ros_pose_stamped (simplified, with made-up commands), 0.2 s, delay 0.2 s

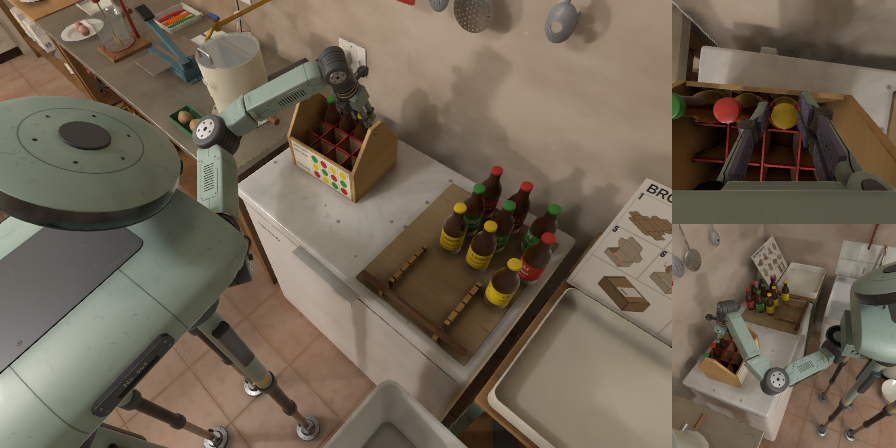R 828 23 174, 43 -2 -90, -4 -100 0, 38. Base. Camera 42 -525 945, 44 40 -81, 58 -81 -8
pose: {position: {x: 0.8278, y: 0.0232, z: 0.1738}, orientation: {x: 0.976, y: -0.017, z: 0.219, w: 0.006}}
gripper: {position: 0.0378}
base: {forward: 0.0000, left: 0.0000, turn_left: 0.000}

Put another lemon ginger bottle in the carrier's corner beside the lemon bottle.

pose: {position: {x: 0.8204, y: 0.0171, z: 0.2189}, orientation: {x: 0.976, y: -0.021, z: 0.218, w: 0.007}}
